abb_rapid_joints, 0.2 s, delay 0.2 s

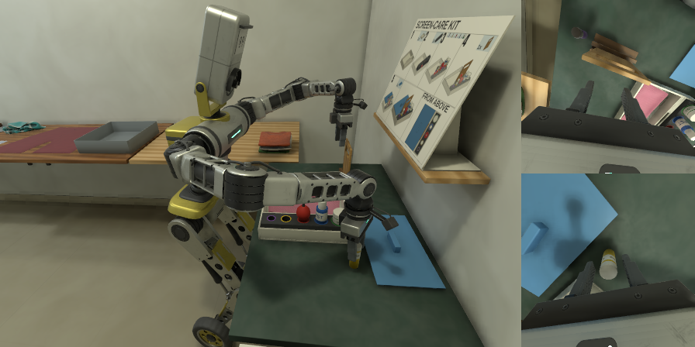R joints 100 34 -111 79 -83 74 -118, 541 -200 63, 8 -2 -100, -31 -95 0, 50. L joints 106 52 -91 98 -79 101 -112, 447 251 198, 0 0 -100, 35 -94 0, 51. Torso joints 344. Base. Camera 499 -783 619, -32 81 -49, 94 33 -6
T_ROB_R: MoveAbsJ [100.0,33.7,-111.3,79.5,-83.0,73.9,-117.8], vmax, fine, tool0;
T_ROB_R: g_MoveTo 49.8;
T_ROB_L: MoveAbsJ [105.7,52.0,-90.5,98.2,-78.5,100.6,-112.3], vmax, fine, tool0;
T_ROB_L: g_MoveTo 50.6;
Set_torso [343.8];
Set_base [0.0,0.0,0.0];

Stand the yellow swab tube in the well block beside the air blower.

T_ROB_R: MoveAbsJ [100.0,33.8,-111.3,79.6,-83.0,73.9,-117.8], vmax, fine, tool0;
T_ROB_R: g_MoveTo 0.0;
Set_base [0.0,-0.1,0.0];
